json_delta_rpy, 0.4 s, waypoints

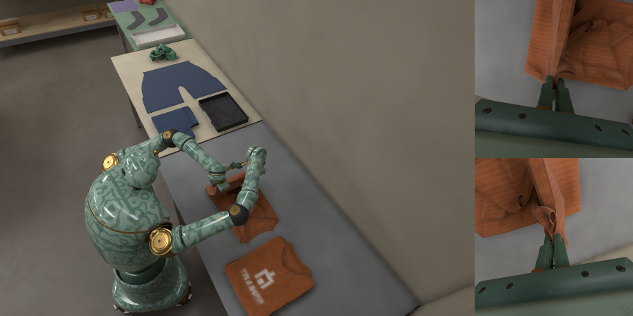R 669 -150 1005, 20 17 -97, 16 97 20, 4. L 484 -120 1009, 25 18 -95, -16 -96 -22, 6. Base. Camera 31 -749 2193, 41 47 -78, 79 -61 4

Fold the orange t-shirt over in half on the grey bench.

{"right": {"position": {"x": 3.1, "y": 21.4, "z": 0.3}, "rotation": {"roll": 0.1, "pitch": -0.1, "yaw": 0.0}, "grip": 0.03}, "left": {"position": {"x": 3.3, "y": 21.1, "z": -0.2}, "rotation": {"roll": 0.1, "pitch": 0.0, "yaw": 0.0}, "grip": 0.05}, "base": {"forward": -2.5, "left": -19.4, "turn_left": 0.1}}
